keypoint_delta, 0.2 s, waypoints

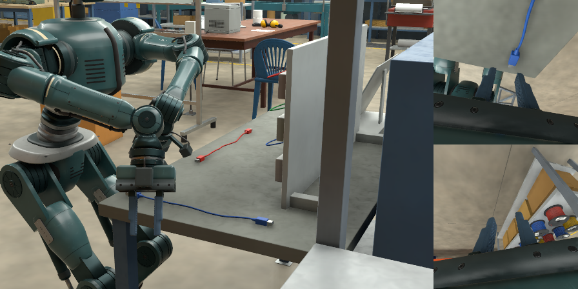R -135 471 987, 0 88 -47, 100 -1 -1, 34. L -199 497 1360, -41 89 22, -46 1 -89, 34. Base. Camera 555, 0 29 96, 100 0 0

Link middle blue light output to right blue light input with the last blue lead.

R500499501500500499500500499 L500500501500499499500500499 B500487500
